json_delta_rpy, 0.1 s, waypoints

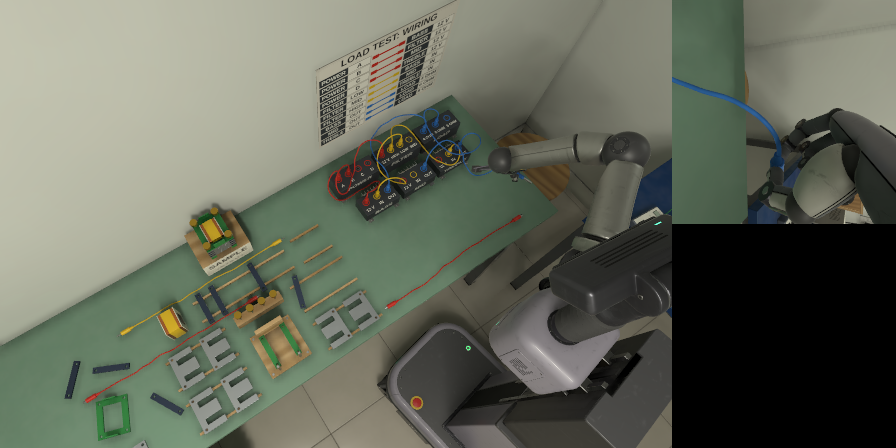R 350 -442 100, -48 -14 -87, 30 -95 -1, 2, tips 15 27 90, 17 46 92, 5 38 53, -8 36 47. Base. Camera 224 442 1329, 28 -28 -92, -68 -73 1

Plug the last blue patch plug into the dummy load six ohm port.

{"arm": {"position": {"x": 51.6, "y": -3.8, "z": 44.3}, "rotation": {"roll": 6.0, "pitch": -15.4, "yaw": 1.1}, "grip": 0.00, "thumb": {"thumb_x": 1.1, "thumb_y": 8.4, "thumb_z": -3.3}, "index": {"index_x": -0.3, "index_y": -8.7, "index_z": -5.3}, "middle": {"middle_x": 0.0, "middle_y": 0.1, "middle_z": -0.2}, "ring": {"ring_x": 0.0, "ring_y": -1.3, "ring_z": 0.9}}, "base": {"forward": -0.1, "left": 0.1, "turn_left": 0.0}}
